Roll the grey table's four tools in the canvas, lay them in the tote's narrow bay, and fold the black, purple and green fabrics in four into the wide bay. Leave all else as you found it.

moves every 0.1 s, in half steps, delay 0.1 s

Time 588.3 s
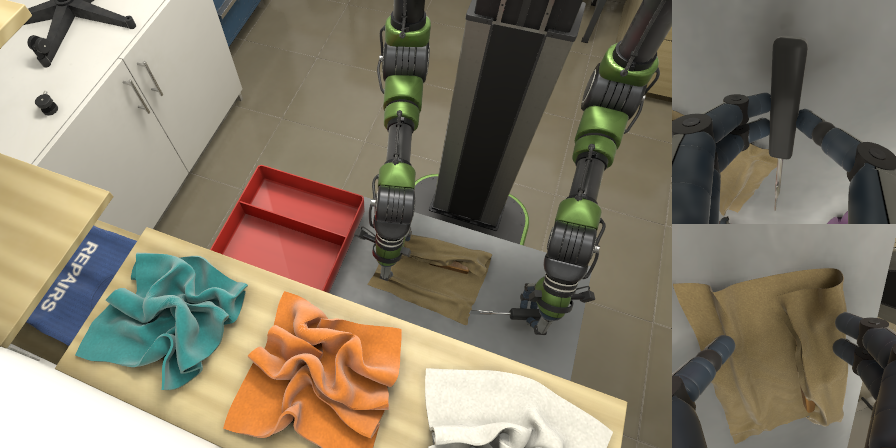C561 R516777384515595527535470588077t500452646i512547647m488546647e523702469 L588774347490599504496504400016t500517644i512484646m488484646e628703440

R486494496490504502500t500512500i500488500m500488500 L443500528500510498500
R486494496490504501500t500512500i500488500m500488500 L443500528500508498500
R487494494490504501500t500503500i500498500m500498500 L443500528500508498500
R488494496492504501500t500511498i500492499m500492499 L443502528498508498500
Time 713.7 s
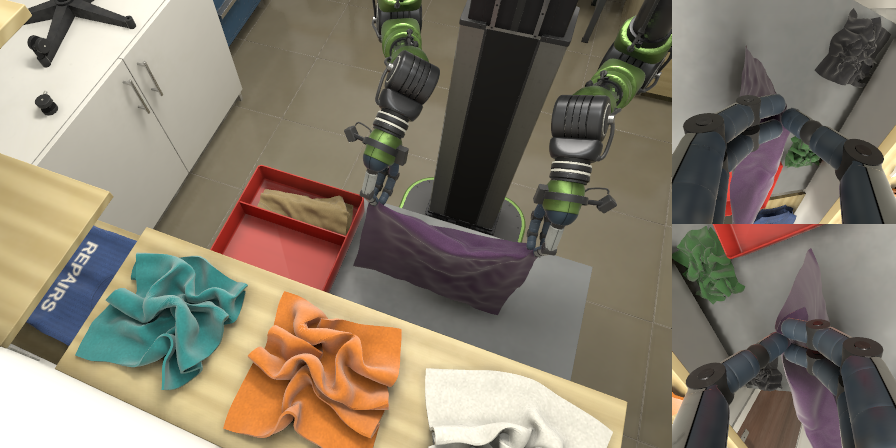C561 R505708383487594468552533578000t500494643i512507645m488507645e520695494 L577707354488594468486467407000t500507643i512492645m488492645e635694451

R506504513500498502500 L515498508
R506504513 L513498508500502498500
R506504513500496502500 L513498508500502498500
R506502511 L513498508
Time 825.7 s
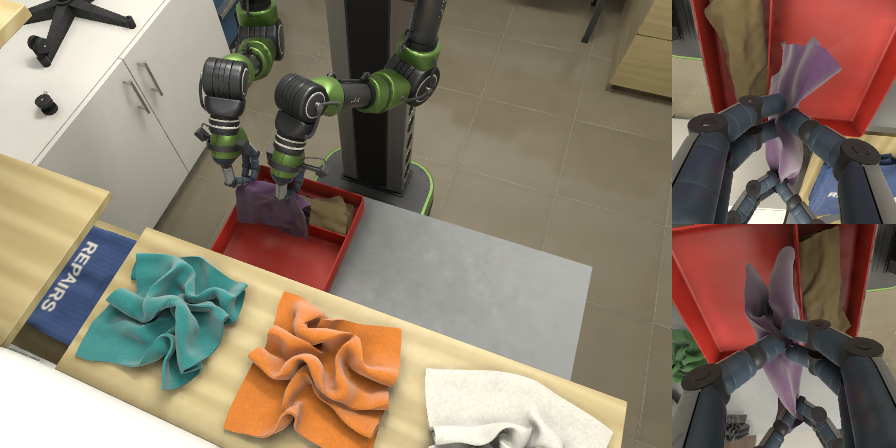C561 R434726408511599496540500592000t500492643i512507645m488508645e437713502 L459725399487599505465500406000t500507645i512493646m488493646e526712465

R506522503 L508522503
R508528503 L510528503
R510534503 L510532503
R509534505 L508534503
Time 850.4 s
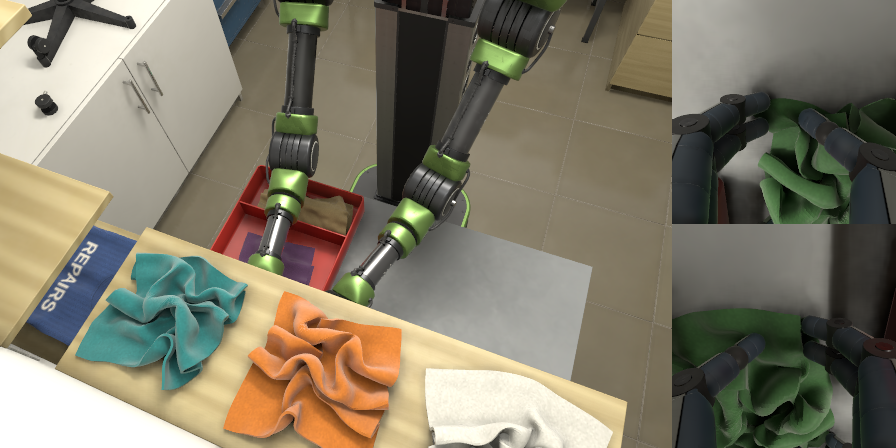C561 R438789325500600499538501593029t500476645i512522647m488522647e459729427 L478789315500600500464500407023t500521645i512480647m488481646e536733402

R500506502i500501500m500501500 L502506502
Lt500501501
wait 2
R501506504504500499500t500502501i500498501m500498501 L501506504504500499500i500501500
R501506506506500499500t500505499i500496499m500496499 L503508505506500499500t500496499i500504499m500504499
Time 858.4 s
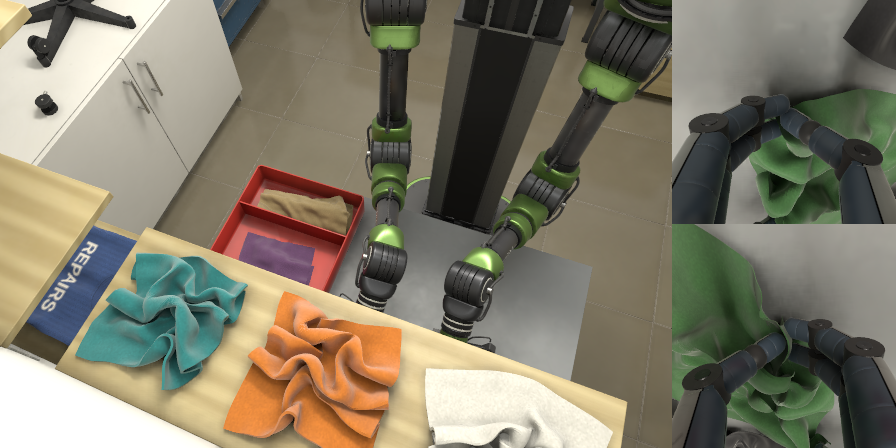C561 R497781332491597478541524588000t500492643i512508645m488508645e515753443 L540781319492597479472477407000t500506643i512496645m488493645e602754413

R516492545496504499500 L521494537496496501500
R516492545496504499500 L523494536496496501500
R514492544498506500500 L523492536498496502500
R514492544498506500500 L523490536498496502500
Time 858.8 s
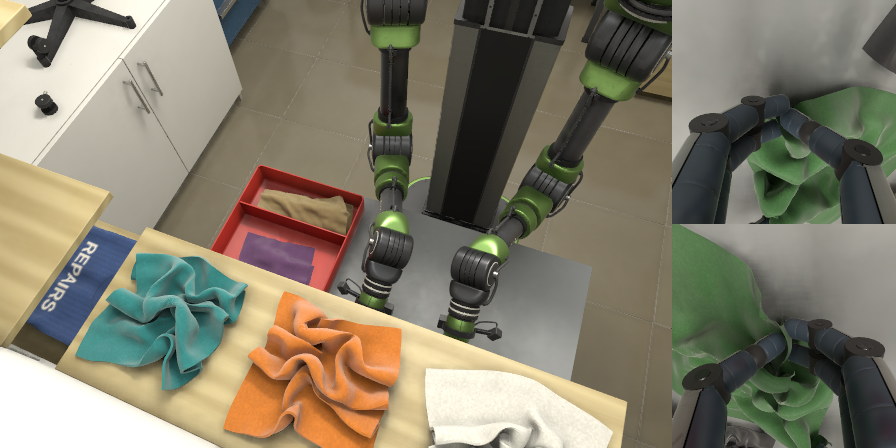C561 R500780339491597476543525587000t500492643i512508645m488508645e516756451 L544780326491597476475475407000t500506643i512496645m488493645e606756419

R512492544498504500500 L523490536498496502500
R512490544496504499500 L525490534498496502500
R512490544 L527490534498496502500
R512490544498504500500 L528490532498496502500
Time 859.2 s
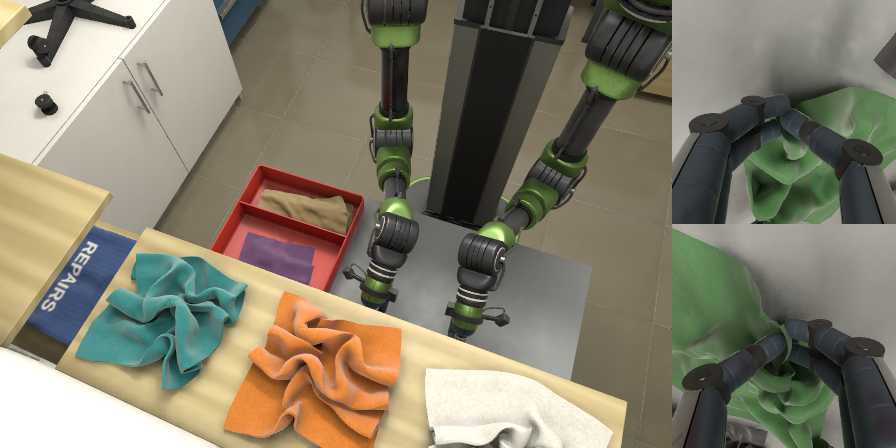C561 R502779347491596475546527585000t500492643i512508645m488508645e517757458 L548779332490596475477473406000t500506643i512496645m488493645e610758425

R510488544498506500500 L526488532497496504500
R508486544496506501500 L526486532497496504500
R508484544 L524482532498496502500
R508482544496504499500 L524480532498496502500
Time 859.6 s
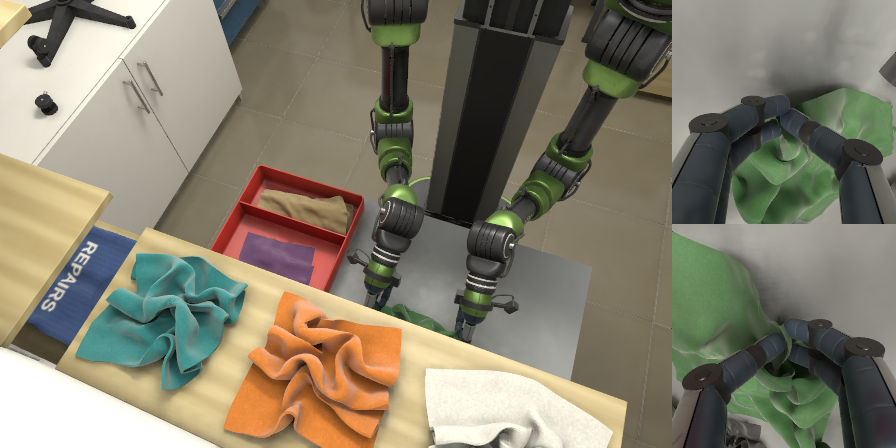C561 R504777354490596473548528583000t500492643i512508645m488508645e517759465 L553777337489596473480471406000t500506643i512496645m488493645e615759430

R508480542496504499500 L524480532498496502500
R508476540496504499500 L524478530498496502500
R506476539496504501500 L522478530498496502500
R506474539496504501500 L522476530496496501500
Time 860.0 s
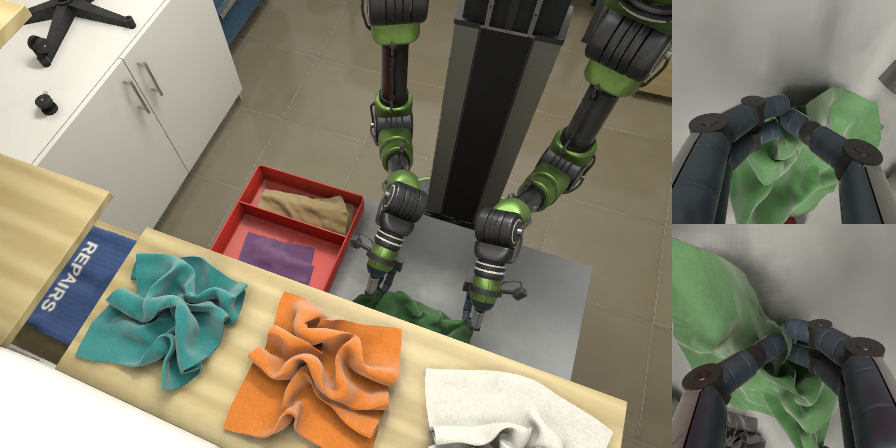C561 R506774361489595471550531581000t500492643i512508645m488508645e518759472 L557773343489595471483469406000t500506643i512496645m488493645e619759435

R506476539496504499500 L522476530496496501500
R507474537496504499500 L520476529498496502500
R503478533 L517480525498498502500
R502484525 L513486518498498502500
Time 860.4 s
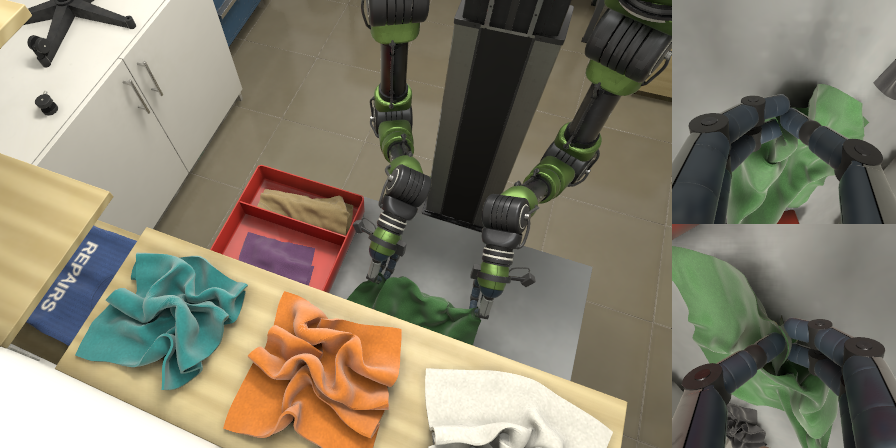C561 R507769368488594469552533579000t500492643i512508645m488508645e517759477 L561769347488594469485467407000t500506643i512496645m488493645e623759439

R502492514500502500500 L509492509
hold
R502498502 L502498502
hold
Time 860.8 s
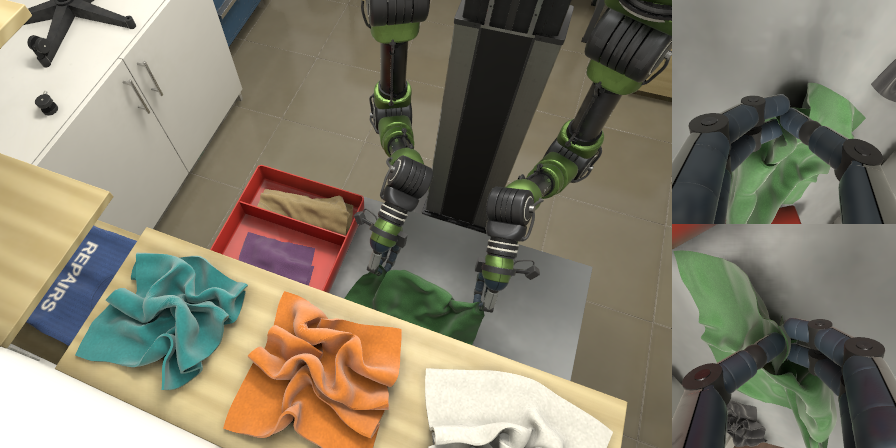C561 R507767371488594468553533578000t500492643i512508645m488508645e517759480 L563767349488594468486466407000t500506643i512496645m488493645e624759441

hold
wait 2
R500496502 L500496502
R500490502e500492502 L500490502e500492500
R500480502e500480502 L500480502e500480500
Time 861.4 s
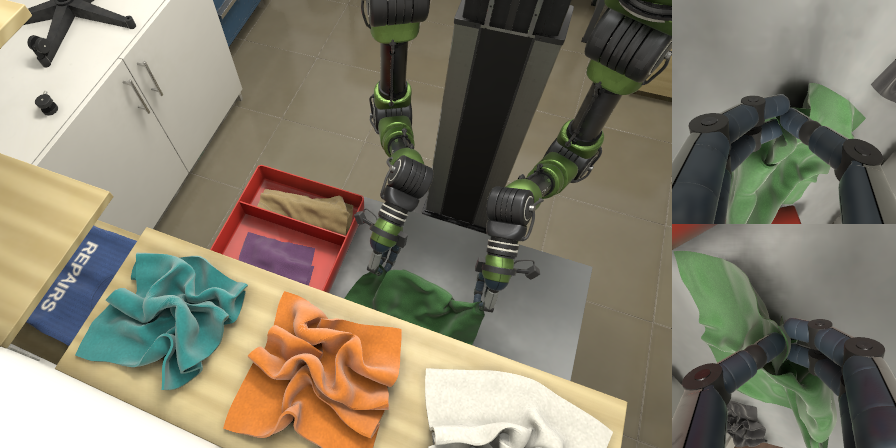C561 R507767371488594468553533578000t500492643i512508645m488508645e517759479 L563767349488594468486466407000t500506643i512496645m488493645e624759441

R502468502e500468502 L502468502e500468500
R502458502e500458502 L502458502e500458500
R502448502e500452498 L502448502e498452498
R500438500e501450494 L500438502e495450495
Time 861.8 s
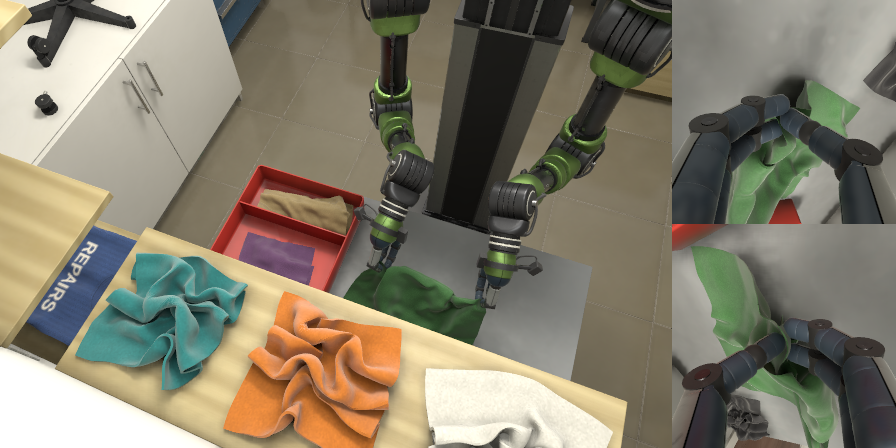C561 R507761371488594468553533578000t500492643i512508645m488508645e517754479 L563761350488594468486466407000t500506643i512496645m488493645e624754441

R500438500e501450494 L500438500e495450495
R500442502e500450498 L500444500e496450497
R500448502t500503499e500450502 L502448502e500450500
R502448502e500450502 L502448502e500450500
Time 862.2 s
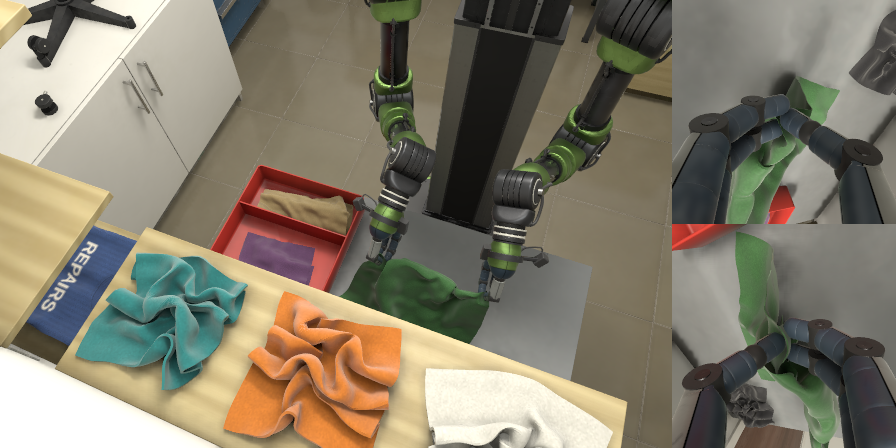C561 R507751371488594468553533578000t500492643i512508645m488508645e517745478 L563751349488594468486466407000t500506643i512496645m488493645e624745440

R502448502e500450500 L502446502e500450500
R502448502e500450502 L500450502e500450500
R500448502e500450502 L500448502e500450500
R500450502e500450502 L500450502e500450500
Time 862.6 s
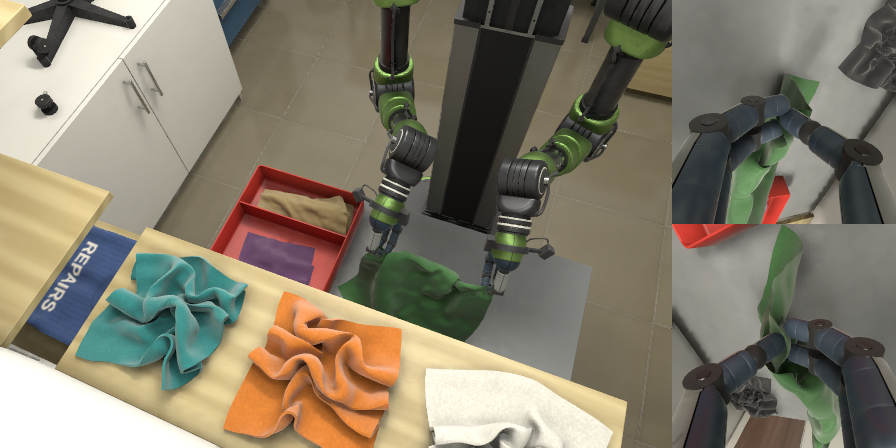C561 R507742371488594468553533578000t500492643i512508645m488508645e517737479 L563742349488594468486466407000t500506643i512496645m488493645e624736440

R500448502e500450500 L502448502e498450500
R500450502e500450502 L502450502e500450500
R502448502e500450500 L502448502e500450500
R502450502e500450502 L500450502e500450500
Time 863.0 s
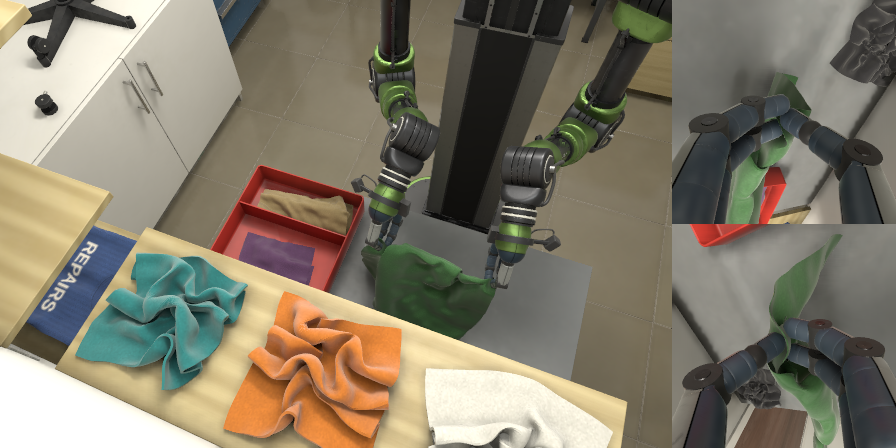C561 R507733371488594468553533578000t500492643i512508645m488508645e517728479 L563733349488594468486466407000t500506643i512496645m488493645e624727440

R502448502e500450502 L500450502e500450500
R500448502e500450502 L500450502e500450500
R500450502e500450502 L502450502e500450500
R500448502e500450500 L502448502e498450500
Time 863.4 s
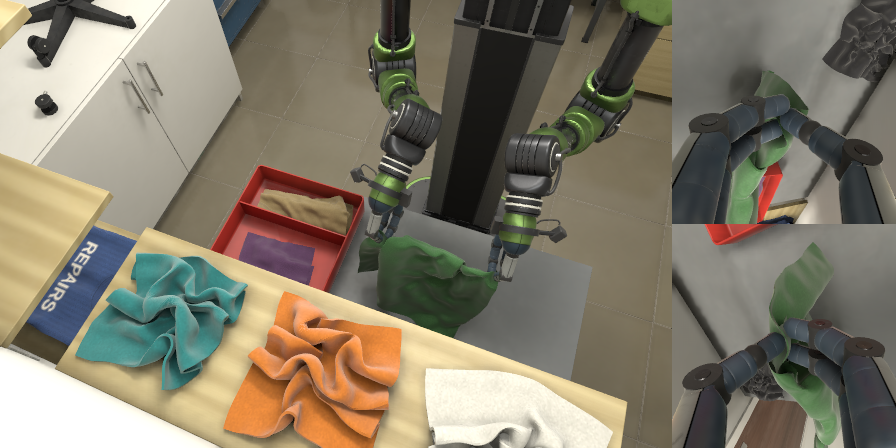C561 R507724371488594468553533578000t500492643i512508645m488508645e517719479 L563724349488594468486466407000t500506643i512496645m488493645e624718440

R502448502e500450500 L502448502e498450498
R502448502e500450500 L500448502e498450500
R502450502e500450502 L500450502e500450500
R500450502e500450502 L500450502e500450500
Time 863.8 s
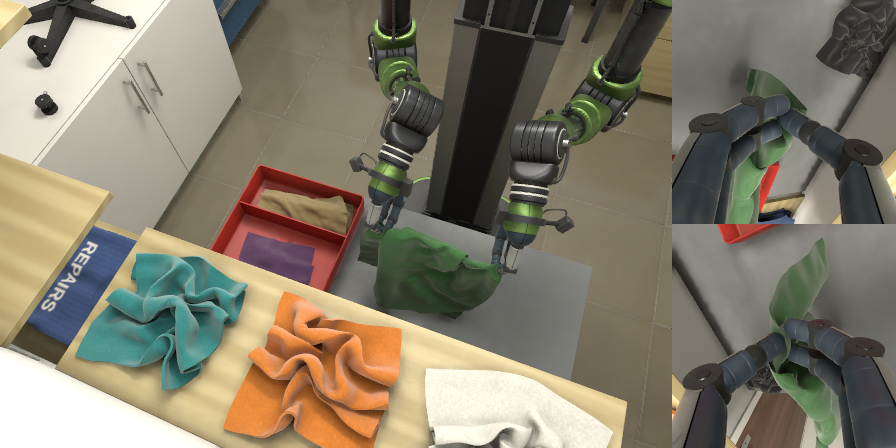C561 R507715371488594468553533578000t500492643i512508645m488508645e517710479 L563715349488594468486466407000t500506643i512496645m488493645e624710440

R500454502e499450504 L502454502e502450502
R500462502e499450506 L502462502e503450505
R502472502e499462506 L502472502e503462505
Re499478504 Le502478502
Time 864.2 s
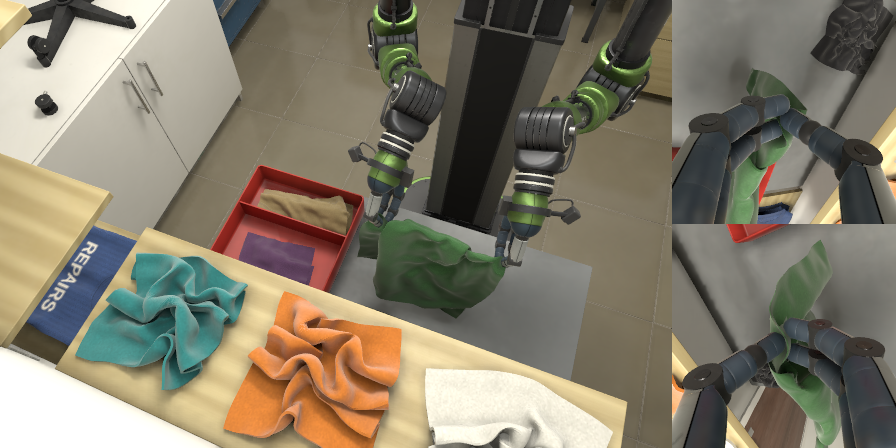C561 R507707371488594468553533578000t500492643i512508645m488508645e517701479 L563707349488594468486466407000t500506643i512496645m488493645e624701440

R502492502 L500492502
hold
R500496500
hold
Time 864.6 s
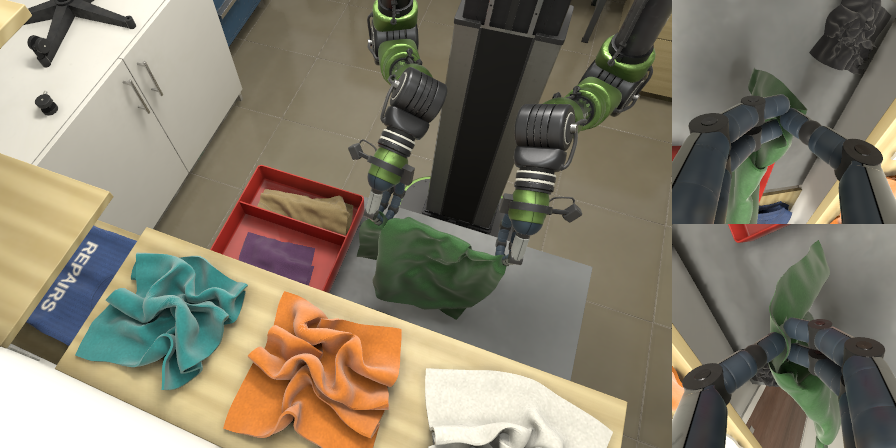C561 R507706371488594468553533578000t500492643i512508645m488508645e517698480 L563706349488594468486466407000t500506643i512496645m488493645e624698441

hold
hold
hold
L502498502
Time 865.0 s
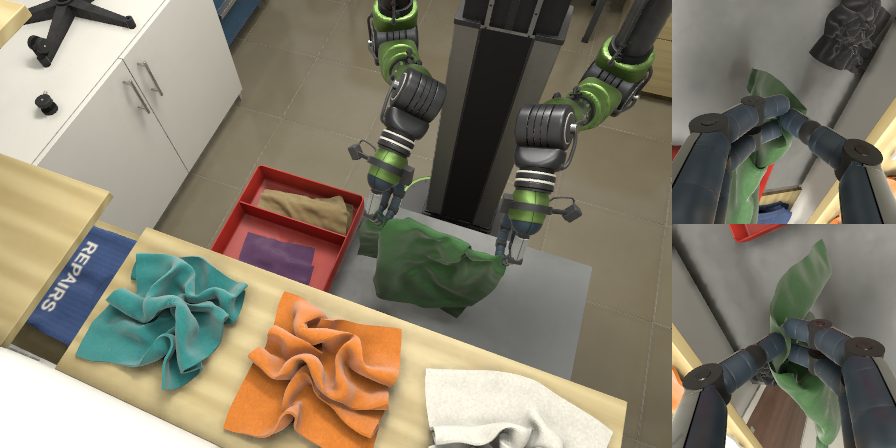C561 R507706371488594468553533578000t500492643i512508645m488508645e517698479 L562706349488594468486466407000t500506643i512496645m488493645e624698441

hold
hold
hold
hold
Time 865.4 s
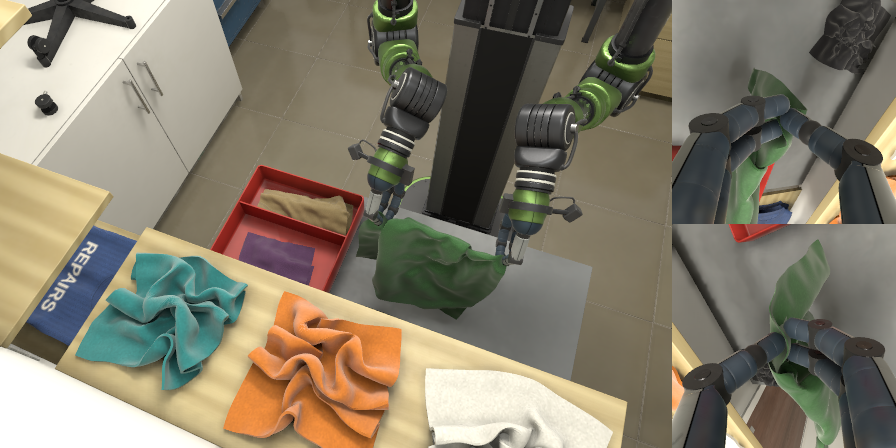C561 R507706371488594468553533578000t500492643i512508645m488508645e517698479 L563706349488594468486466407000t500506643i512496645m488493645e624698441

hold
hold
hold
hold
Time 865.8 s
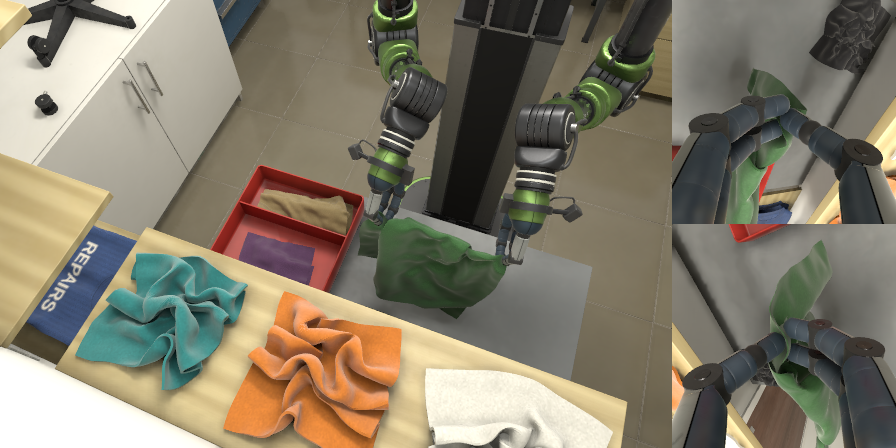C561 R507706371488594468553533578000t500492643i512508645m488508645e517698479 L563706349488594468486466407000t500506643i512496645m488493645e624698441

hold
hold
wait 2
L504498501
R500498502 L508498499
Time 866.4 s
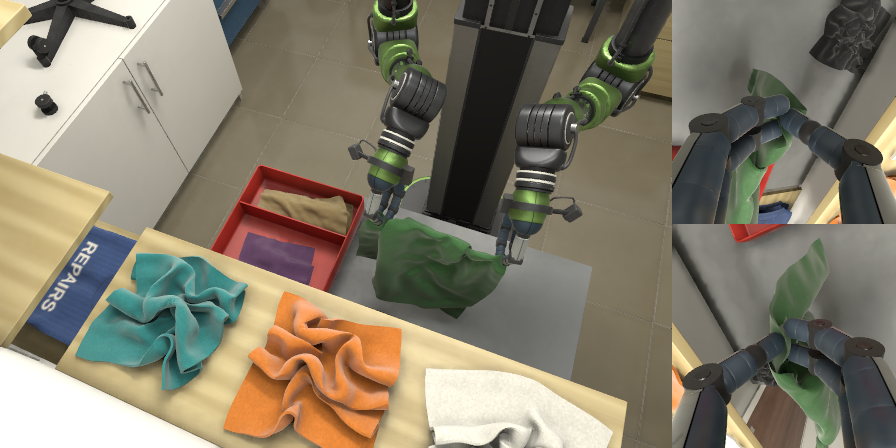C561 R507706371488594468553533578000t500492643i512508645m488508645e517698479 L563706349488594468486466407000t500506643i512496645m488493645e624698441

R498498502500498502500 L513498496
R496498499 L515498494500502500500
R496500499 L515500492
R496500499500498500500 L517500492500502500500
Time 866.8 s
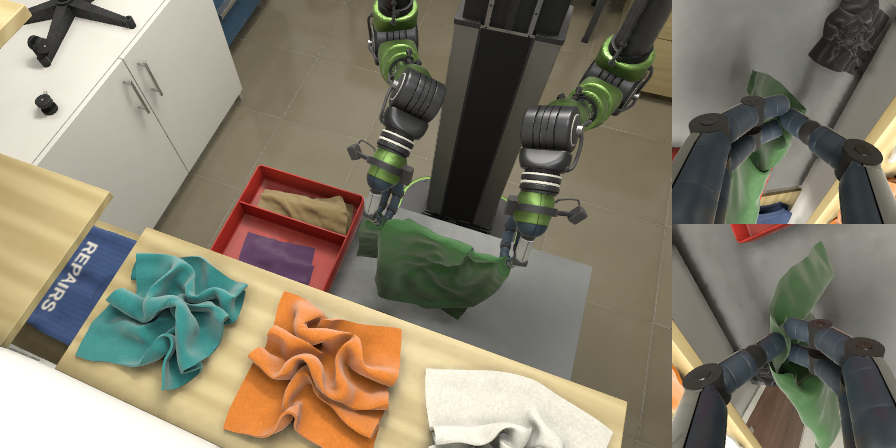C561 R506706371487594468552534578000t500492643i512508645m488508645e517698479 L565706348488594468486466407000t500506643i512496645m488493645e624698441

R498500500 L517498492
R498498500500498500500 L517498492500502500500
R496498499 L517498492
R496498499500498502500 L517500492
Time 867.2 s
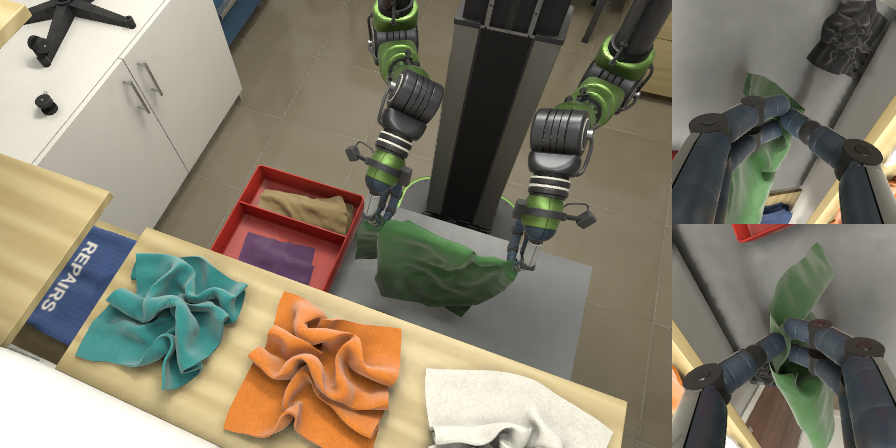C561 R506706370488594468551533579000t500492643i512508645m488508645e517698479 L567706346487594468485467407000t500506643i512496645m488493645e624698442

R496498499 L517498492498502498500
R496498499500498500500 L515498492
R496498499500498500500 L515498492
L515500492500502500500
